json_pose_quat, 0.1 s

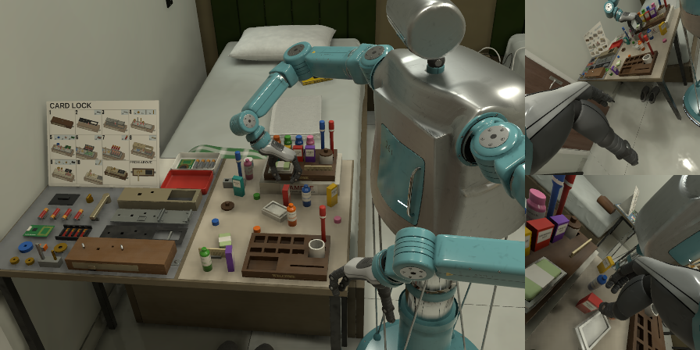R 307 -349 913, 0 1 -100, -86 52 1, 29, tips 15 25 124, 24 69 125, 7 69 126. L 376 305 1045, 0 0 -100, -47 88 0, 96, tips 15 12 123, 21 -106 124, 4 -106 125. Base. Camera 727 971 1854, -21 -80 -55, -95 31 -9
{"right": {"position": [0.307, -0.349, 0.913], "rotation": [0.000, -0.492, 0.871, 0.005], "gripper": 0.029, "thumb": [0.015, 0.025, 0.124], "index": [0.024, 0.069, 0.125], "middle": [0.007, 0.069, 0.126]}, "left": {"position": [0.376, 0.305, 1.045], "rotation": [0.001, -0.242, 0.970, -0.002], "gripper": 0.096, "thumb": [0.015, 0.012, 0.123], "index": [0.021, -0.106, 0.124], "middle": [0.004, -0.106, 0.125]}, "base": [0.000, 0.000, 0.000]}

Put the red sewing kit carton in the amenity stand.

{"right": {"position": [0.306, -0.357, 0.898], "rotation": [-0.001, -0.496, 0.868, 0.001], "index": [0.023, 0.068, 0.125]}}
